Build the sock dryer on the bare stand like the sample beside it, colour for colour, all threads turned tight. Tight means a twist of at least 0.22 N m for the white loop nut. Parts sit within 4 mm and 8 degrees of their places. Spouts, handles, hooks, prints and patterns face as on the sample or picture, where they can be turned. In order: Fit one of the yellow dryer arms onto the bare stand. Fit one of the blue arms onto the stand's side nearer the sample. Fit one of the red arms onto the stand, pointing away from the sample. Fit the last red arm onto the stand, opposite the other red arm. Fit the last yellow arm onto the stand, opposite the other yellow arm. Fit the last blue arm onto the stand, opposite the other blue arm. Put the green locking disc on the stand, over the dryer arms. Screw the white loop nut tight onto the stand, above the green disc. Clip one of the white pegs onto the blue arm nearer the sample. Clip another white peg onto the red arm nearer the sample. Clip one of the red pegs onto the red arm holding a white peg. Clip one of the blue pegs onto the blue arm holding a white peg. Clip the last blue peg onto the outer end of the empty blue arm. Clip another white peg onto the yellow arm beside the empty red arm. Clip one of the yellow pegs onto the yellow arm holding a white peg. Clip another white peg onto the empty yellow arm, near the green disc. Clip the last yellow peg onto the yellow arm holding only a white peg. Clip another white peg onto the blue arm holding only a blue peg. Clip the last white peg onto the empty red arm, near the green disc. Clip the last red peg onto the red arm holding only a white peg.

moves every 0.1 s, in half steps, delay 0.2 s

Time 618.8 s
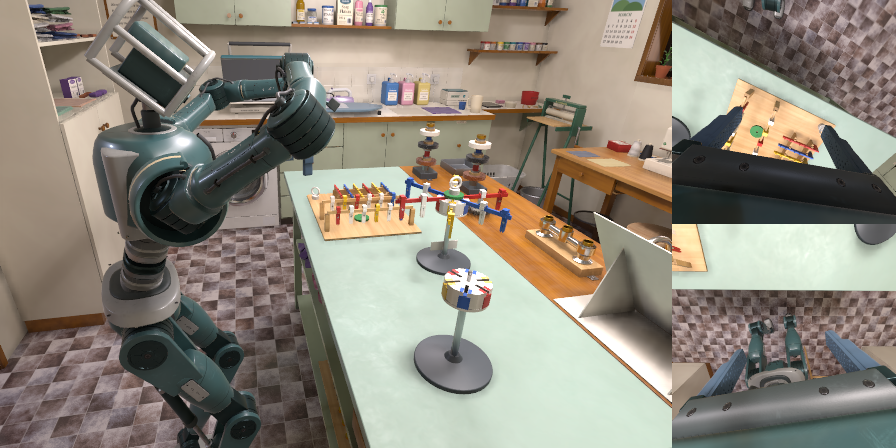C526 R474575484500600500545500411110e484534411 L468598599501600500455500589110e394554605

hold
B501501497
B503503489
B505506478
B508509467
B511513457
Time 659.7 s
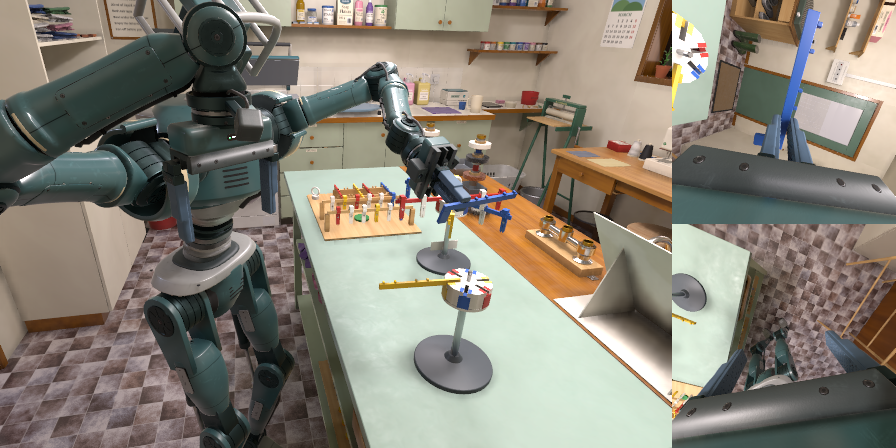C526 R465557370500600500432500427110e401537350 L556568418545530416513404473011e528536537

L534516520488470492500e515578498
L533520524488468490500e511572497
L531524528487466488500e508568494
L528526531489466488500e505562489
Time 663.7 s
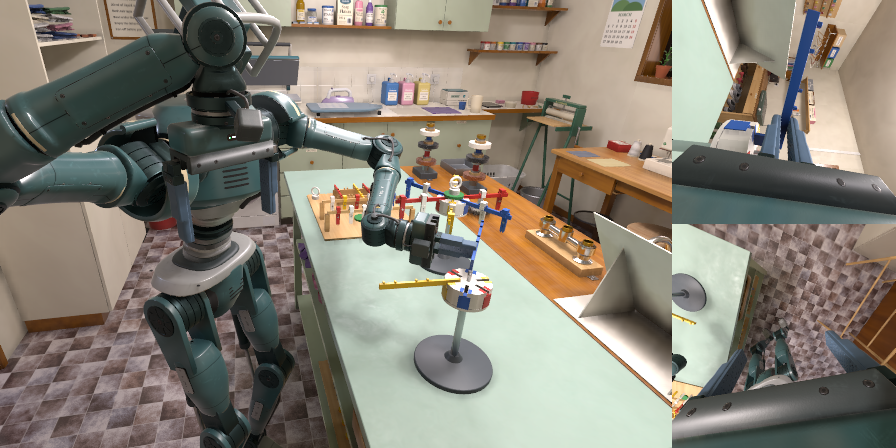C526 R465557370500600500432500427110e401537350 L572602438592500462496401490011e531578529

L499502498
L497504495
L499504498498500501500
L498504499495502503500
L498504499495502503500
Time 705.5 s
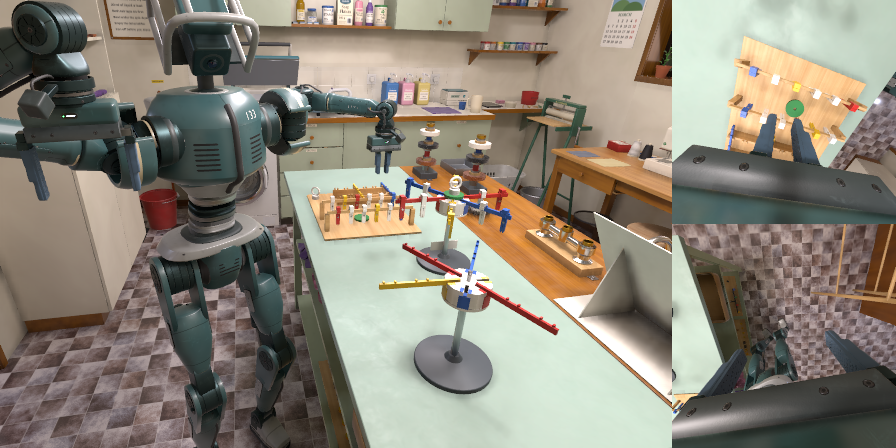C526 R408557393500600500408500461110e341537400 L536618607500600501405500468022e461559619

L466554621502506501500e476522497
L467552620502506499500e486520498
L465552619501506498500e498522499
L465552619500506500500e511526499
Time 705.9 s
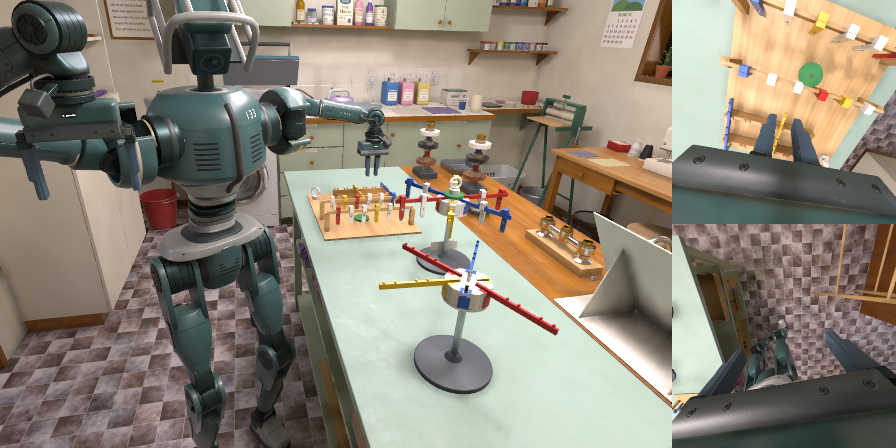C526 R408557393500600500408500461110e341537400 L528631635500600500404500472022e456564619

L468550616502506501500e523532499
L469550612502506499500e535532500
L474542595e542530500
L482528568502504501500e538524497
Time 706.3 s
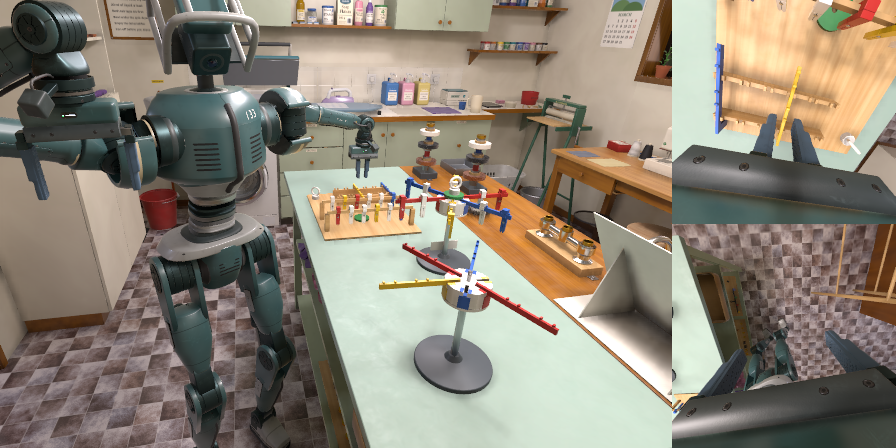C526 R408557393500600500408500461110e341537400 L521641657500600500403500476022e460570619

L493514540
L500504515
L501500502
hold
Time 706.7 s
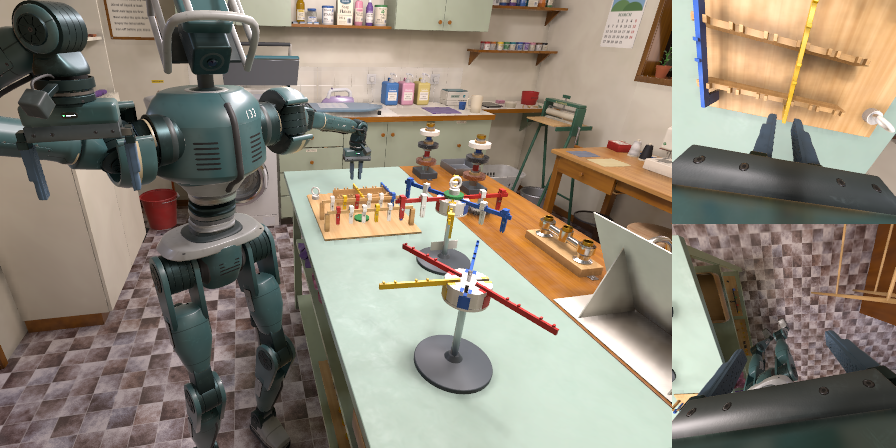C526 R408557393500600500408500461110e341536400 L517646670499600500402500478022e466574618

hold
L500512500
L496530499499498498500
L494538498
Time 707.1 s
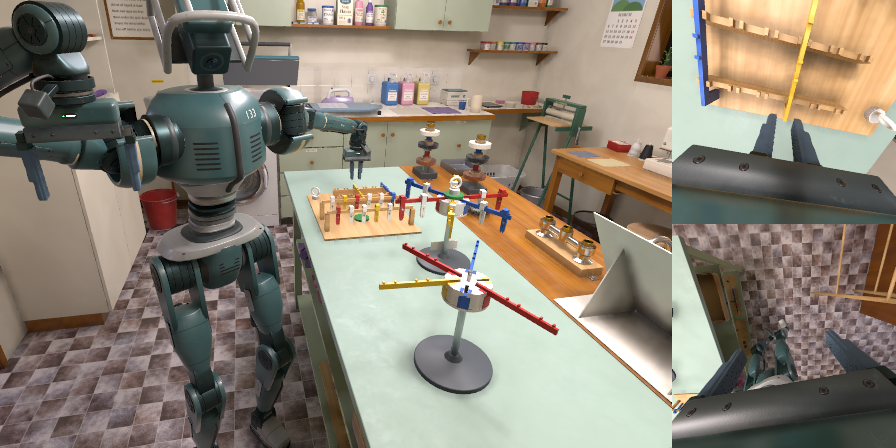C526 R408557393500600500408500461110e341536400 L517647670500600501402500478022e466574618

L496532501
L500518500
hold
L500502500
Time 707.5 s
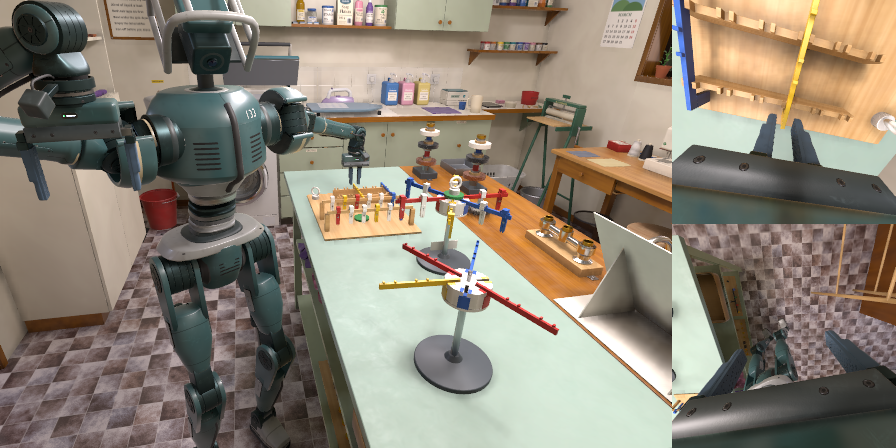C526 R408557393500600500408500461110e341536400 L516654669501600500403501477022e467578617

L500500500500500500478
L500500500
hold
hold
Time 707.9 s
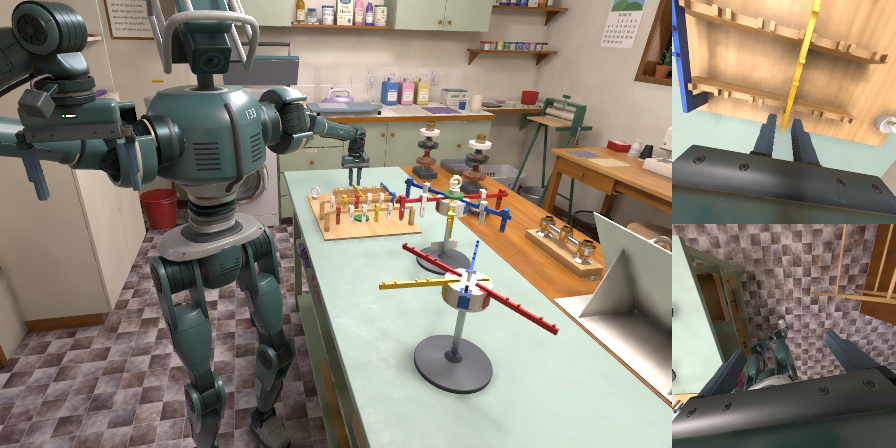C526 R408557393500600500408500461110e341536400 L516654669501600500403501477013e467578617

hold
hold
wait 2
L500478500
L500452500
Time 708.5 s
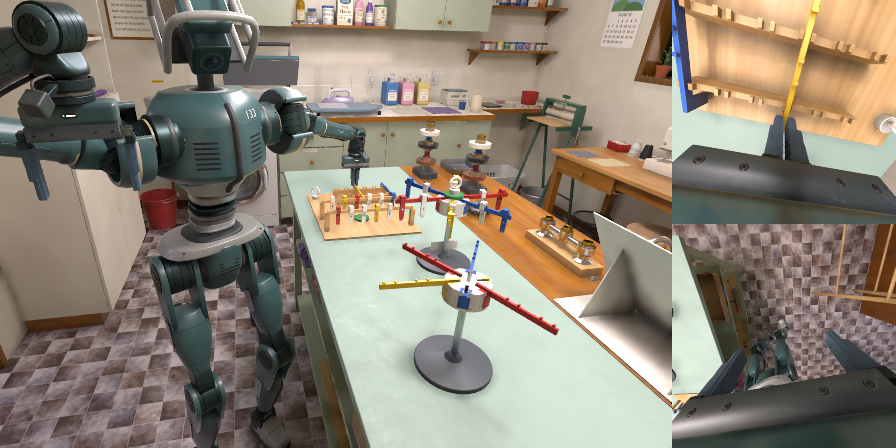C526 R408557393500600500408500461110e341536400 L516654669501600500403500477005e467578617

L501424496
L505408489500498500500
L523414465500494500500e477456506
L540428441498490499500
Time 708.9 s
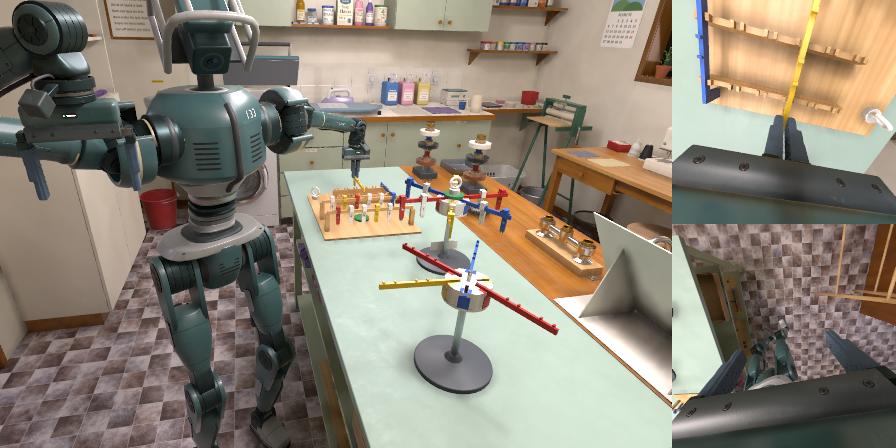C526 R408557393500600500408500461110e341536400 L517639669501600500403501477005e463569619

L555436418498488499500
L563436406499486502500
L563436398499484502500e512470501
L561434393498482499500
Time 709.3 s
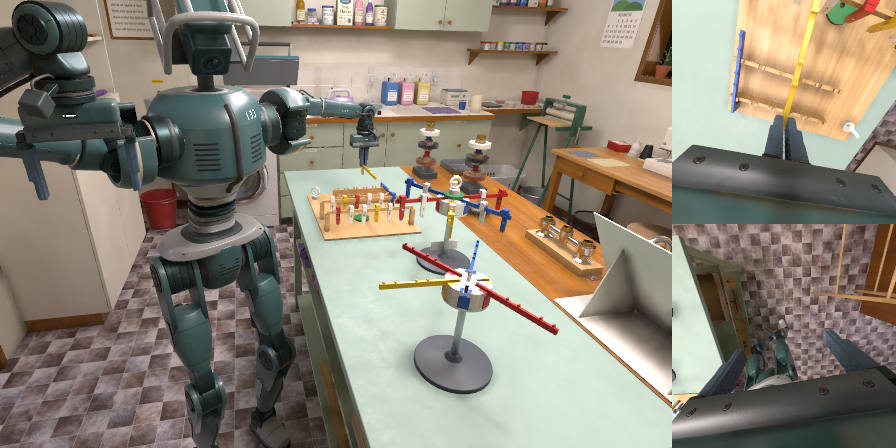C526 R408557393500600500408500461110e341537400 L527625653501600501405501469005e461560619

L557436392498480499500
L552438392498480499500
L549436389498478499500e534476498
L543436388498478499500e537478496
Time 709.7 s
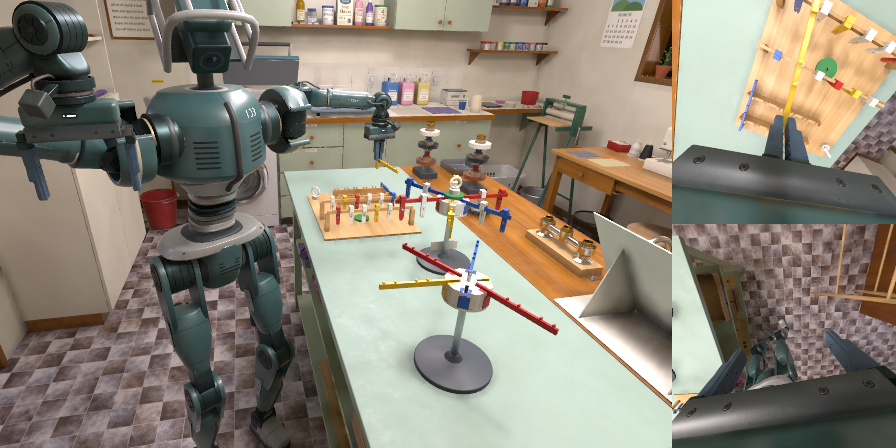C526 R408557393500600500408500461110e341536400 L539611630501600501410501456005e465554619

L539442380499476502500e545482495
L537450375499474502500e554486493
L535458375500474500500
L531460374498474499500
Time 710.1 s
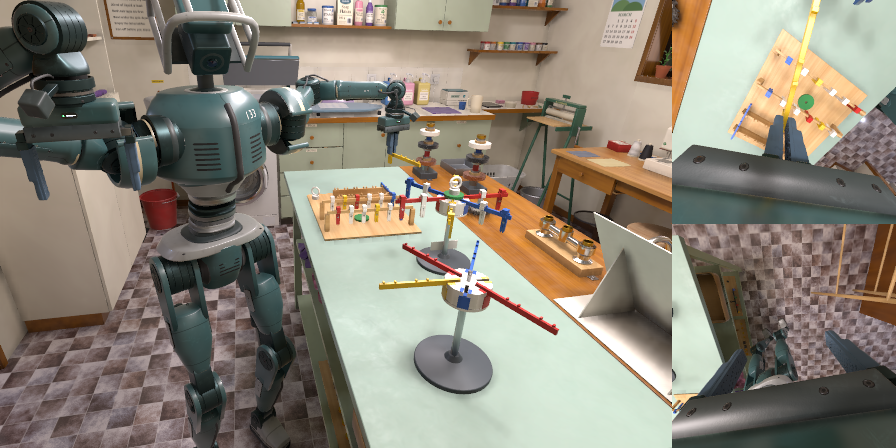C526 R408557393500600500408500461110e341537400 L548598605500600501419501441005e475550618

L525462372498472499500
L522464369498472499500e578500477
L518474368499472502500e586508471
L518486361499470502500e595514461
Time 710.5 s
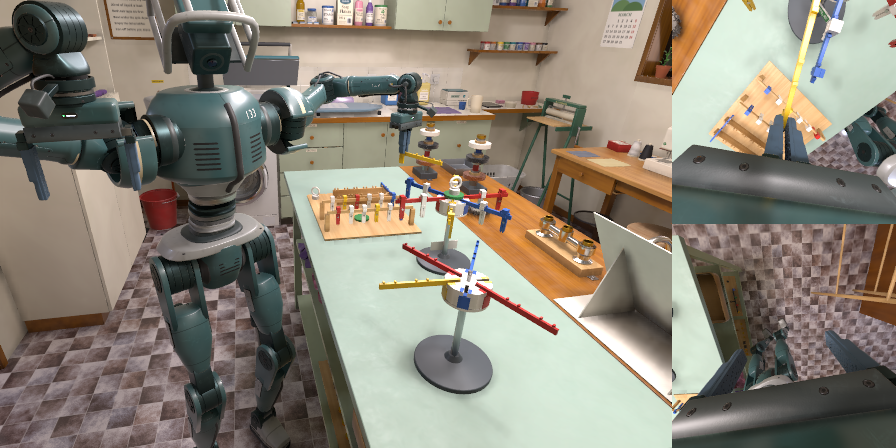C526 R408557393500600500408500461110e341536400 L553590578501600501432501427005e489548614

L516496361500470500500e598518452
L516500361498472499500e601530440
L513502362498472499500
L512502360500470500500
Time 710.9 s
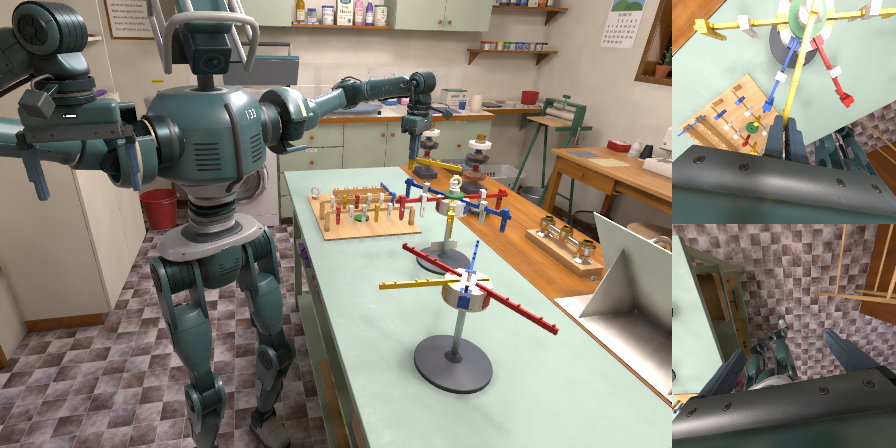C526 R408557393500600500408500461110e341536400 L557588549500600500448501415005e510552604

L512502360500472500500
L512504360500472500500
L511504362500472500500
L511504362498472499500e558516380
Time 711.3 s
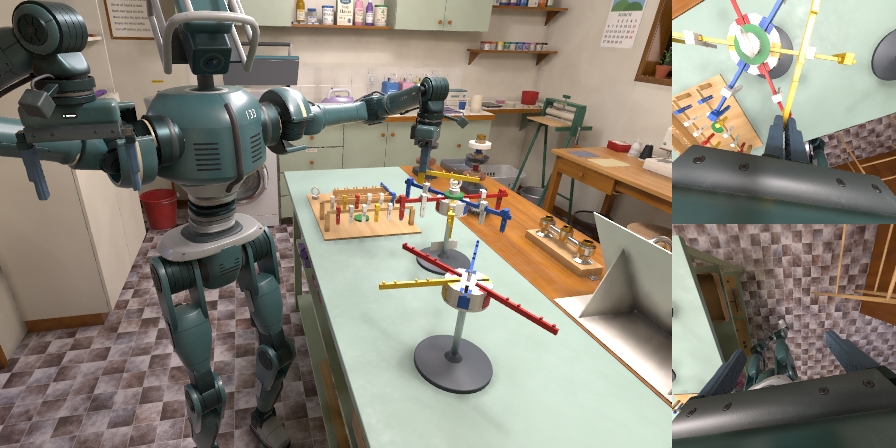C526 R408557393500600500408500461110e341537400 L559589520500600500467500406005e530562582

L513504362498474499500e544488386
Re500500500 L516502367501474498500e532464391
Re500500500 L518502368501474498500e523452388
L520502368499476498500e512460381
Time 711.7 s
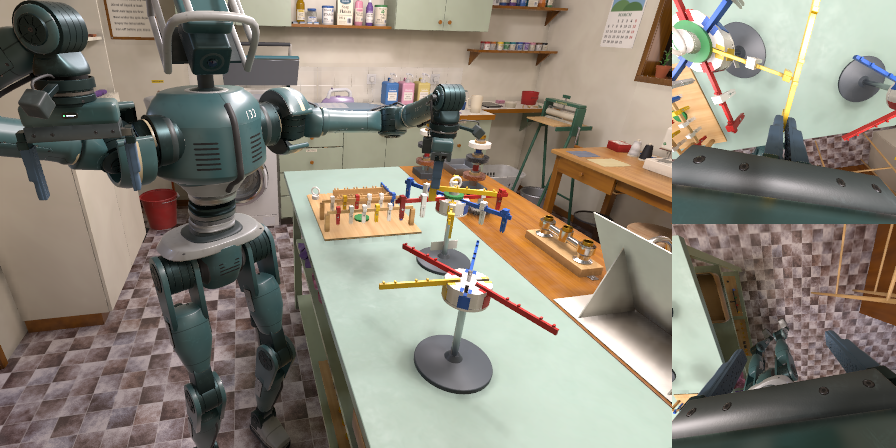C526 R408557393500600500408500461110e341536400 L562590491499600500486500401005e540561556

L521502364499478498500e502472373
L523504365499478498500e490484364
L521504373499480498500
L522508383499484498500
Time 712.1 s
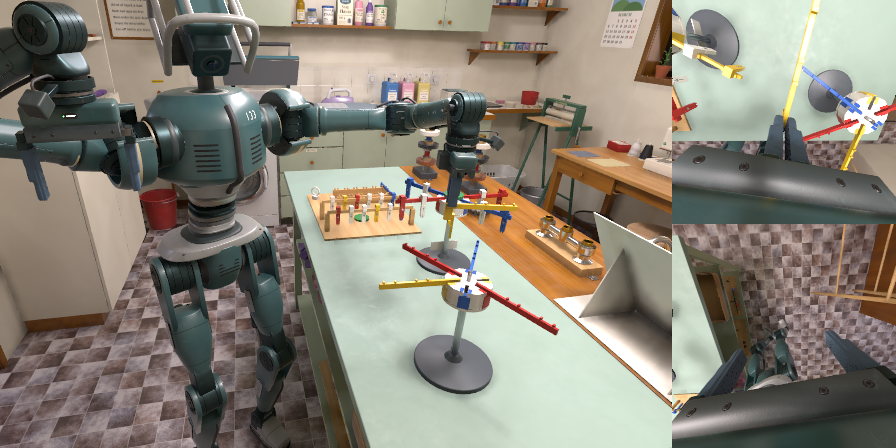C526 R408557393500600500408500461110e341536400 L566590463500600500503500400005e540554530

L520502404499488498500
L515502427498490499500
L510500459
hold
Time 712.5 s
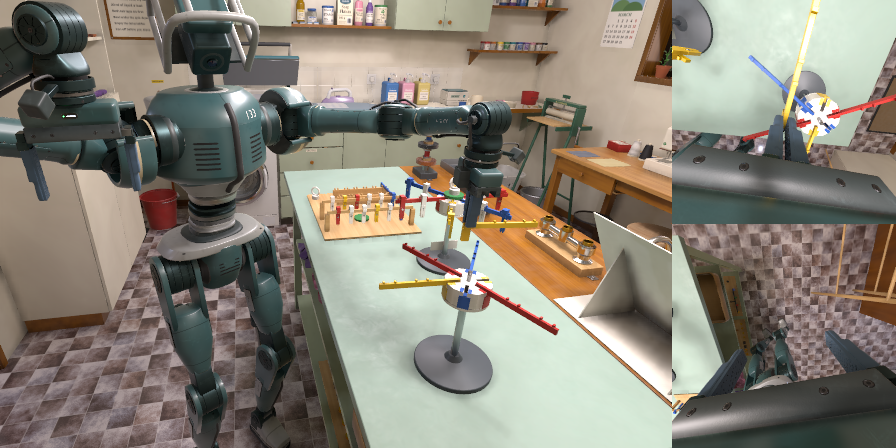C526 R408557393500600500408500461110e341536400 L569591442500600501513501401005e531551504

hold
hold
hold
B506497500
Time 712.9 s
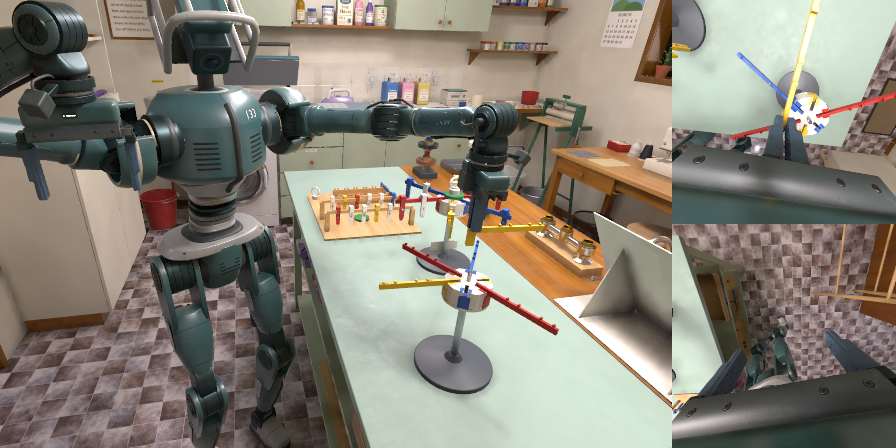C526 R408557393500600500408500461110e341536400 L570591440500600500514500401005e530551502

B518491499
L503502497 B530486499
B533484499
B525487499
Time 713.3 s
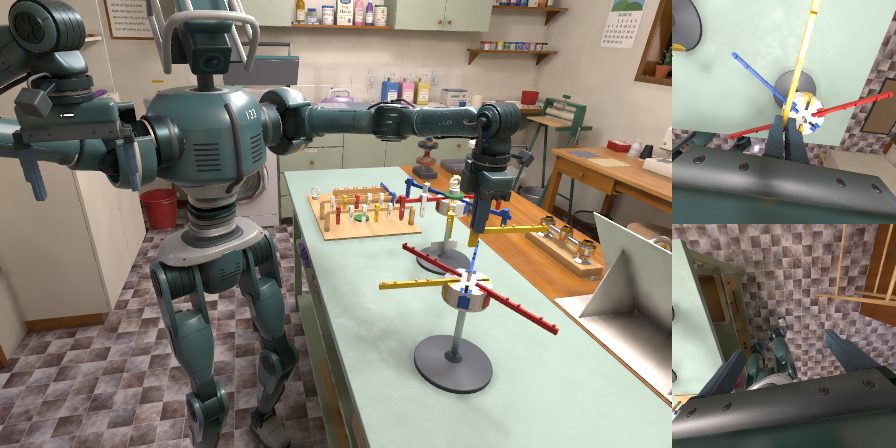C526 R411557385500600500408500461110e343536394 L572591431500600500513500401005e532551495

hold
hold
hold
hold
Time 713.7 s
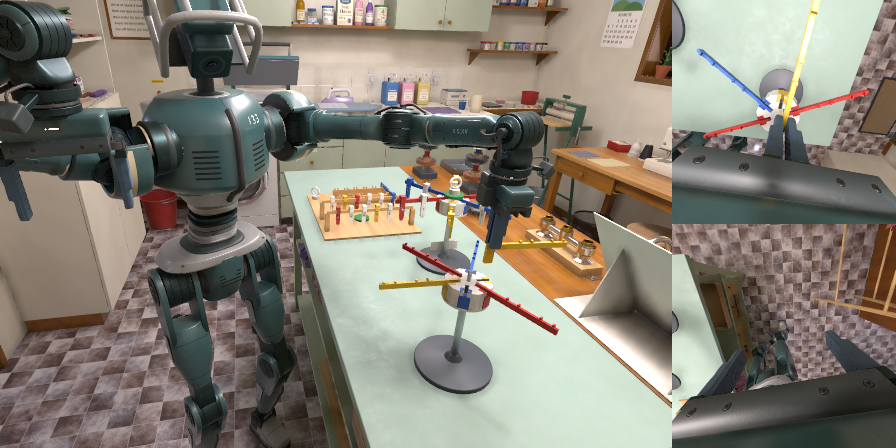C526 R412557379500600500408500461110e345536387 L573591426500600500513500401005e534551487

hold
hold
hold
hold
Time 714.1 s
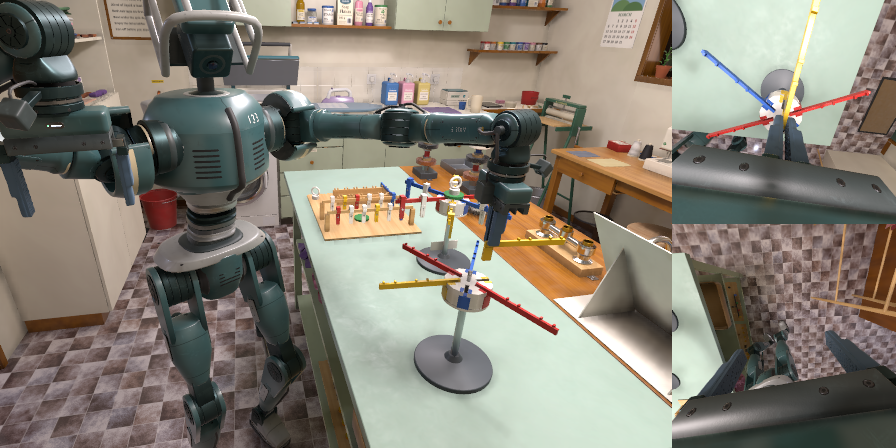C526 R412557380500600500408500461110e345536387 L573591426500600500513500401005e534551488

hold
hold
L501510498
L501522498
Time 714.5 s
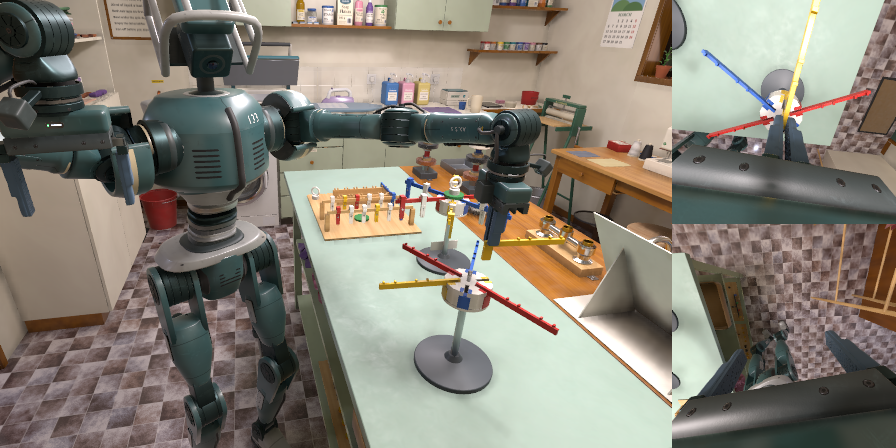C526 R412557380500600500408500461110e345536387 L574591426500600500513500401005e534551488

L501528498
L501524498
L501514498
hold
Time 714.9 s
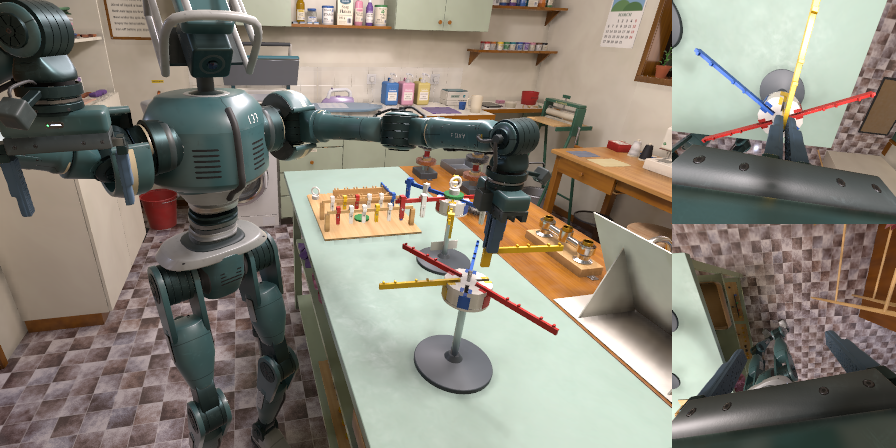C526 R412557380500600500408500461110e345536387 L574596426500600500513500401005e534553488

hold
hold
L496516499501500490500
L494530500503500482500
L493532502503500482500
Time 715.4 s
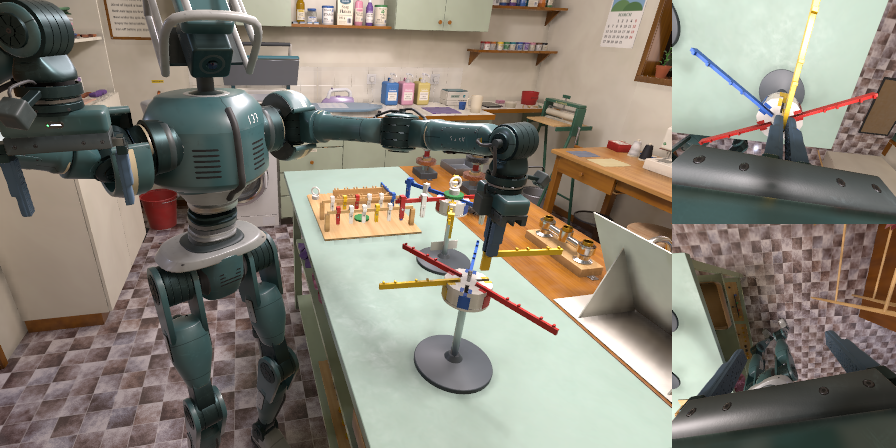C526 R412557380500600500408500461110e345536387 L574597425501600500513500401005e535554489

L494520500502500486500
L495512503
hold
L502502499
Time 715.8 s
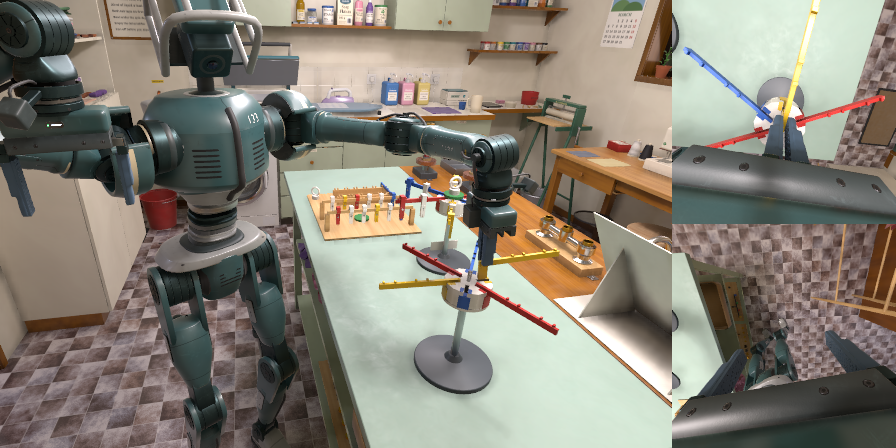C526 R412557380500600500408500461110e345536387 L572602426513599502513500401005e537557493

L504502495
L501502498
L498500501
hold
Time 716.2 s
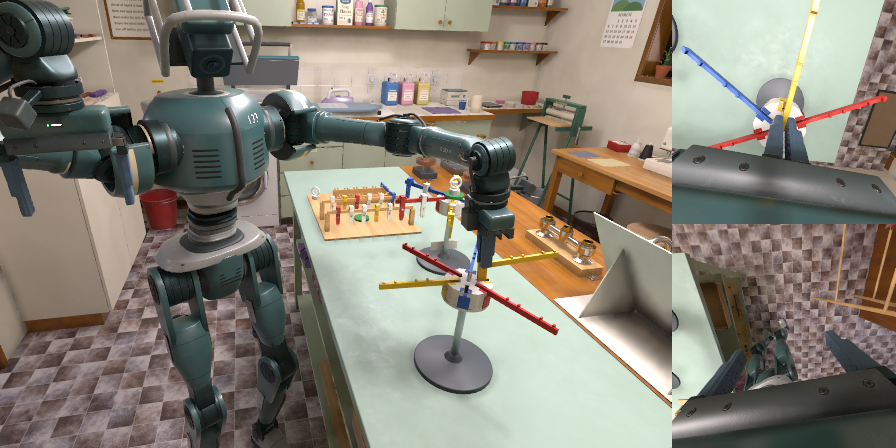C526 R412557380500600500408500461110e345536387 L573603425513599502513501401005e537557493

L500502500
L498502499
L494502498
L496502499498500506500
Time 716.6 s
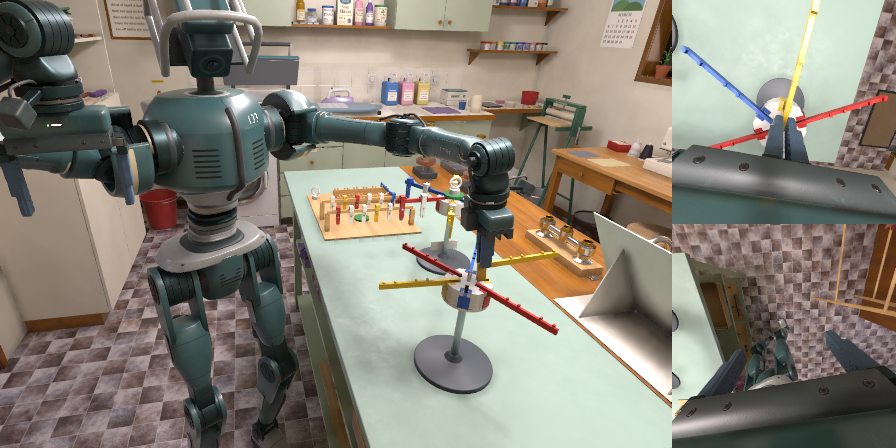C526 R412557380500600500408500461110e345536387 L572603426513599502513500401005e537557493

L498506499499500512500
L500510500497500518500
L501512498497502518500
L501508498499502512500
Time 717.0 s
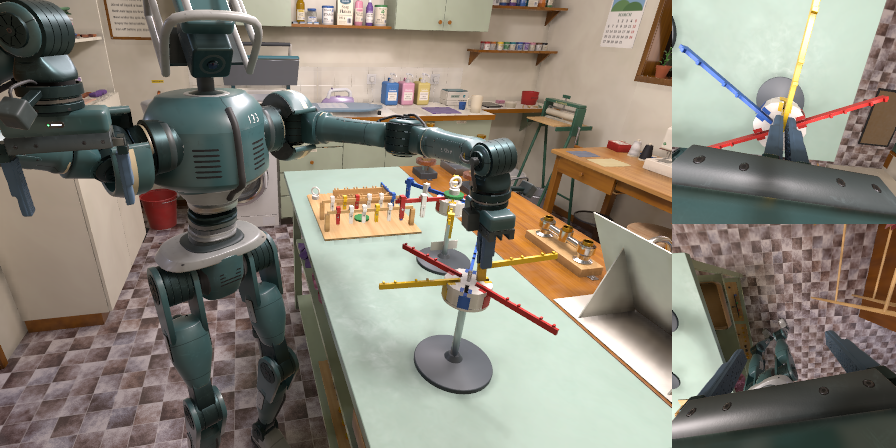C526 R412557380500600500408500461110e345536387 L573604426509600501514500401005e537558492

hold
L496500499499500502500
hold
L496502499
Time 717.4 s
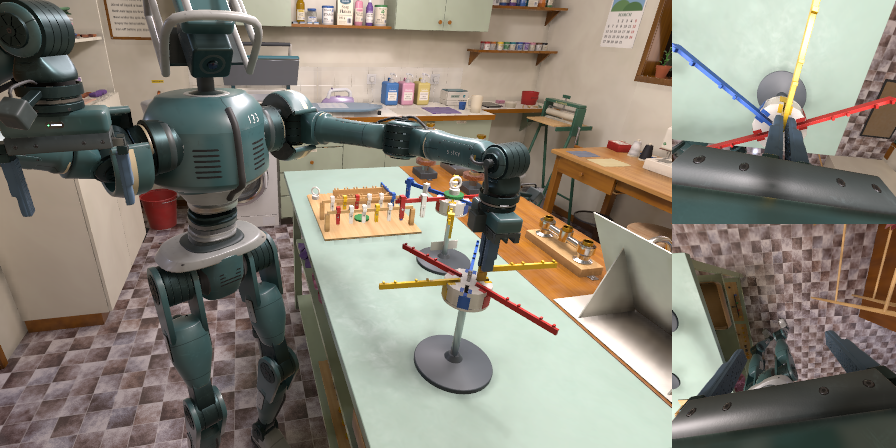C526 R412557380500600500408500461110e345536387 L573605426502600500513500401005e536558491

L498514499501500504500
L499528498500500506500
L499534498
L498528499
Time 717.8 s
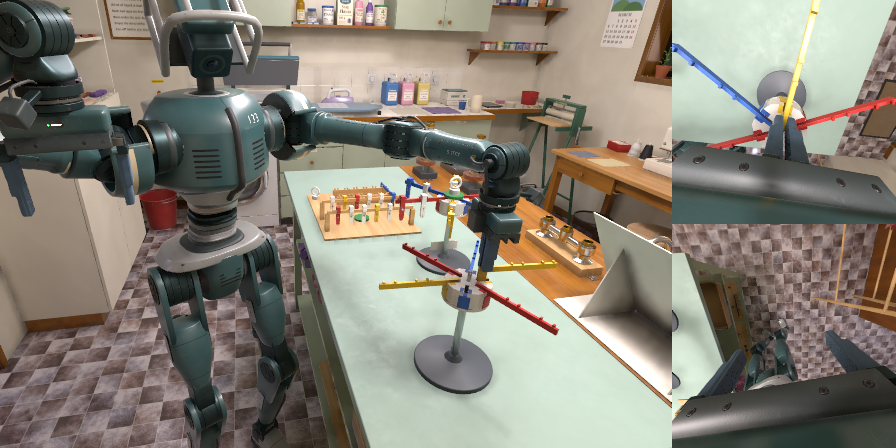C526 R412557380500600500408500461110e345536387 L573608426500600500513500401005e535559490

L498518499
L498514499
hold
hold
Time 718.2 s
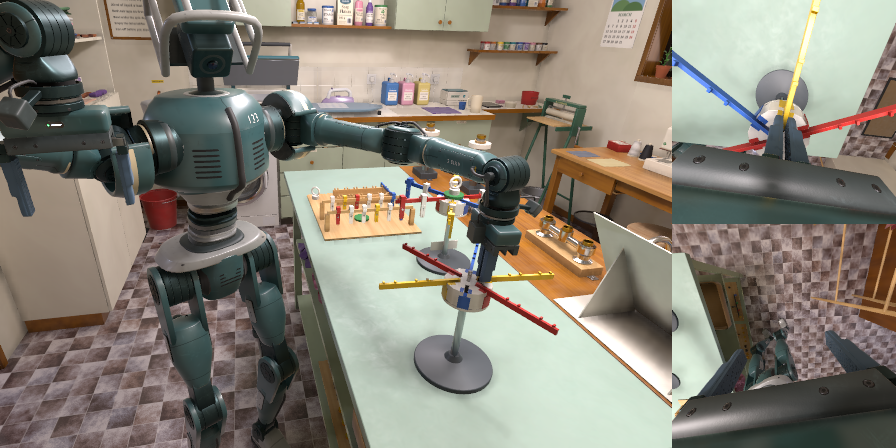C526 R412557380500600500408500461110e345536387 L573612426500600500513500401005e535561490

L500500500500500500500
hold
hold
hold
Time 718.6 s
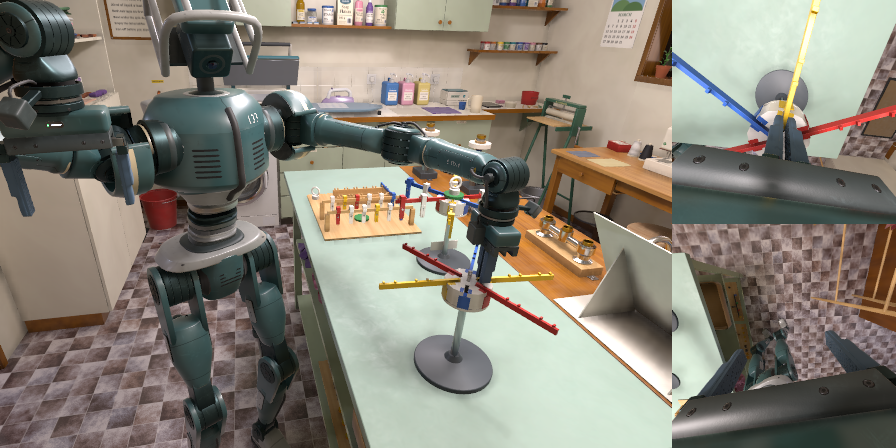C526 R412557380500600500408500461110e345536387 L573612426500600500513500401005e535561490

L500500500500500500510
hold
hold
hold
hold
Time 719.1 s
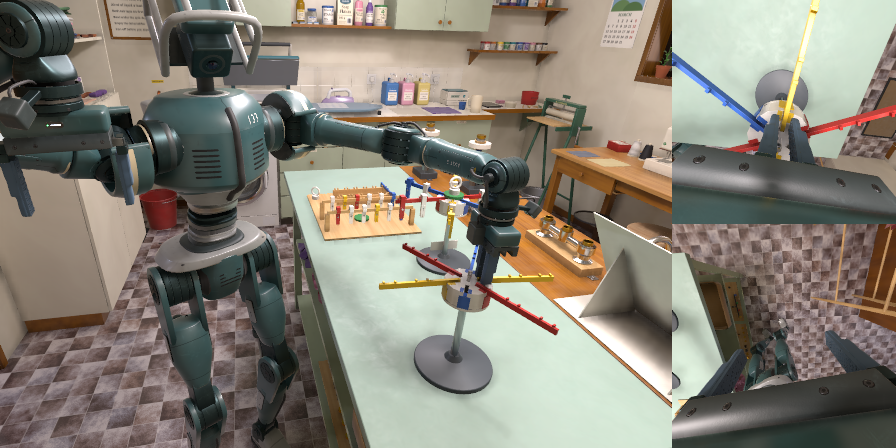C526 R412557380500600500408500461110e345536387 L573612426500600500513500401015e535561490

hold
L500482500499500502500
L499464504
L499452518500498500500
L501454540500494500507
L503464574500488500500
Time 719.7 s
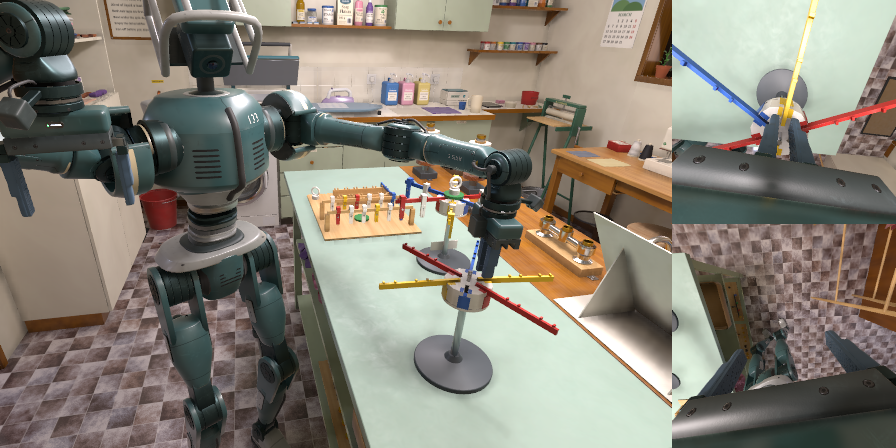C526 R412557380500600500408500461110e345536387 L573606427499600500514500401015e536559492

L506476608500480500500
L506484629502476501500
L506484635501474502500
L505484633501472502500
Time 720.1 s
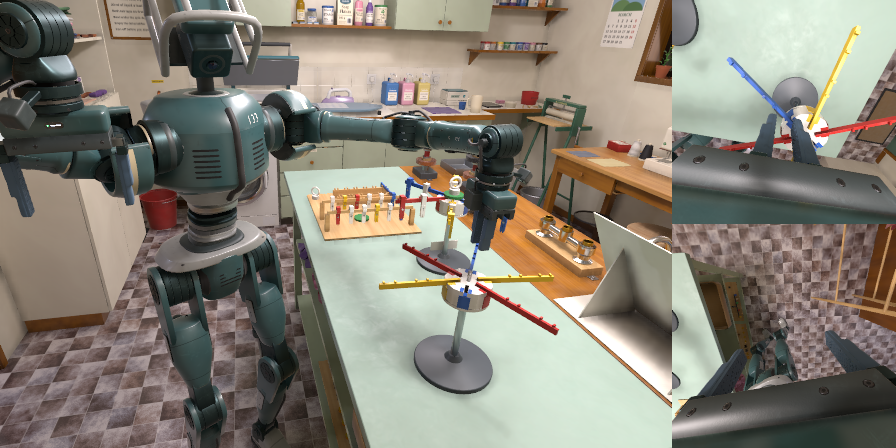C526 R412557380500600500408500461110e345536387 L574599447500600500526500404022e544558514

L507484633499470502500
L506484635500468500500
L507484638502466501500
L506484635501466502500
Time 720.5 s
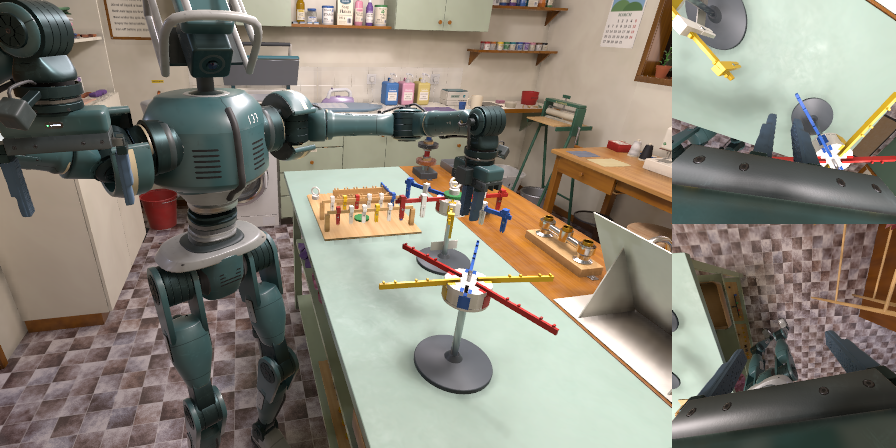C526 R412557380500600500408500461110e345536387 L576596475500600499546499411022e544559541

L507484633501466502500
L507484633502466501500
L506482635502466501500
L505484633500464500500
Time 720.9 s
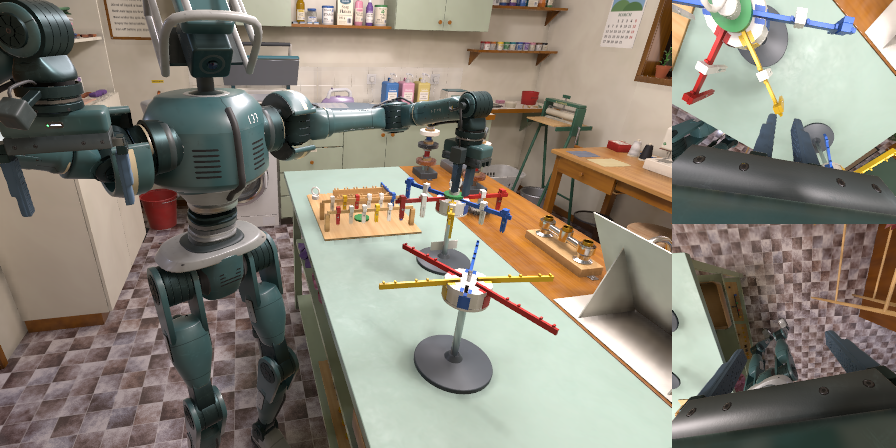C526 R412557380500600500408500461110e345536387 L577592504500600500567500426022e537559563

L507488633500464500500
L507494633502466501500
L507500633502466501500
L507506633500466500500
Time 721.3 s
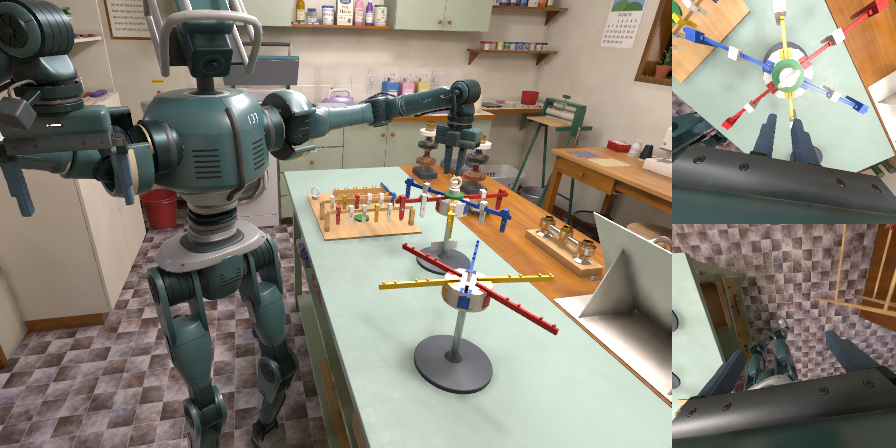C526 R412557380500600500408500461110e345536387 L579589532500600500584500445022e526558579

L507510633500466500500e450504548
L505524631502466501500
L506538627502468501500
L506546627502472501500
